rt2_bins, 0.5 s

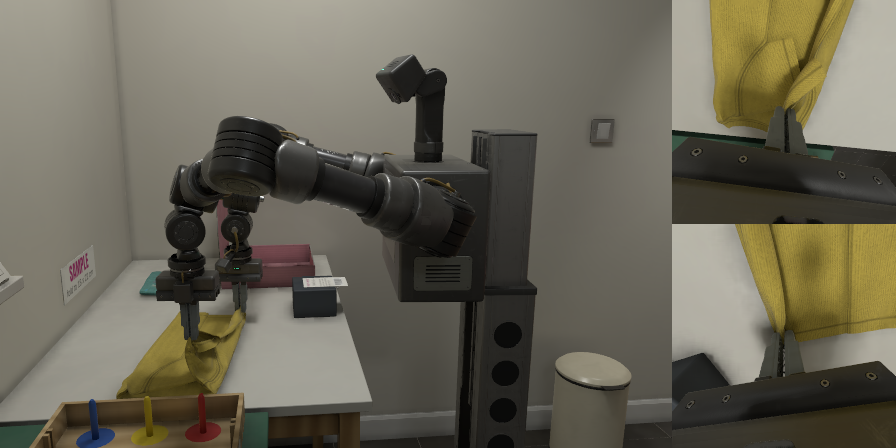R 496 -89 35, 0 0 -100, 100 -1 0, 4. L 542 221 98, 0 0 -100, -100 1 0, 2. Base. Camera 271 1254 534, -1 -98 -21, -100 1 0

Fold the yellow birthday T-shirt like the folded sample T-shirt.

0 136 128 122 128 128 128 242 164 127 96 128 128 128 255 128 128 128
